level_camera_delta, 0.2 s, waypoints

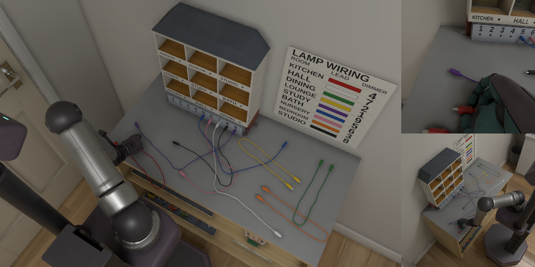R -376 1330 778, -31 86 39, 78 0 62, 10, tips 17 29 106, 18 65 108, 7 43 74, -10 40 66, -22 40 59. Base. Camera 1327, -4 85 52, 100 5 0

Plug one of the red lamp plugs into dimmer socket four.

R499501500500500500493t500505500i500495500m500500500r500500500l500500500
